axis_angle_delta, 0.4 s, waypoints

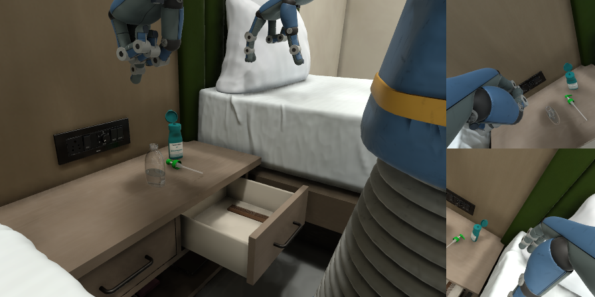R 562 -435 474, 1 2 -100, 100 -2 1, 143, tips 26 -11 198, 42 156 200, 11 160 200, -18 65 107. L 599 29 443, 0 0 -100, -100 0 0, 0, tips 57 -124 152, 49 -170 197, 9 -65 103, -18 -61 95. Camera 100 495 528, 54 -77 -34, -82 -58 1

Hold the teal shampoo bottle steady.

right position: 3.8 4.4 -1.9; rotation: 0.73 -0.36 -0.58 17.4; gripper: 11.8; thumb: 0.0 0.9 0.1; index: 0.0 -1.7 0.0; middle: 0.0 -1.9 0.0; ring: 0.0 0.0 0.1
left position: 0.0 0.0 0.0; rotation: -0.54 -0.84 -0.10 0.1; thumb: -0.1 0.0 0.0; index: 0.1 -0.5 -0.3; middle: 0.0 0.0 0.0; ring: 0.0 0.0 0.0
